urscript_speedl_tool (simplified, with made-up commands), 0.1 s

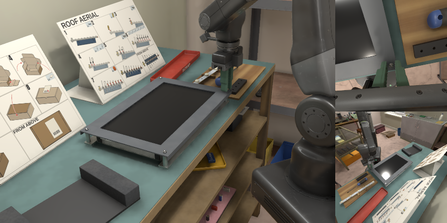R 167 489 1086, 0 100 0, 61 0 79, 15. Base. Camera 549, -2 47 88, 100 4 0

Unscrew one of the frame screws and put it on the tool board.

speedl(in_tool([0.000, 0.000, 0.000, 0.00, 0.00, 0.00]), a=5)
rq_move(255)
set_base([0.000, 0.000, 0.00])
